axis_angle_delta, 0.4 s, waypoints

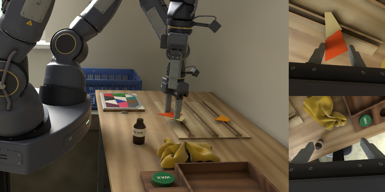R 445 -28 1046, 0 0 -100, 0 -100 0, 110. L 428 263 853, 0 0 -100, 60 -80 0, 55. Base. Camera 500 -893 1244, -15 95 -28, 98 17 7

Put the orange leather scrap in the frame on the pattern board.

right position: 0.0 0.1 0.0; rotation: 0.25 -0.97 -0.04 0.1
left position: -8.7 8.4 0.0; rotation: -0.01 0.00 1.00 44.3; gripper: 5.3
base: 0.0 0.0 0.0
